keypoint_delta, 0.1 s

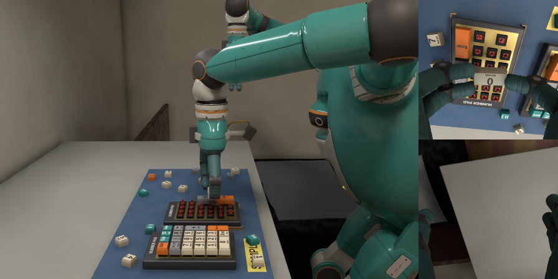R 84 128 1202, 0 100 0, -12 0 -99, 126, tips 0 -75 146, 12 74 147, -12 74 147. L 4 281 680, 0 100 -1, 8 -1 -100, 30, tips 0 26 130, 12 -21 131, -12 -21 131. Camera 349, 0 25 97, 100 1 0

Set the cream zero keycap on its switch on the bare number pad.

R500500500500500500500500500 L528507490496499515505499486t500496499i500504499m500504499
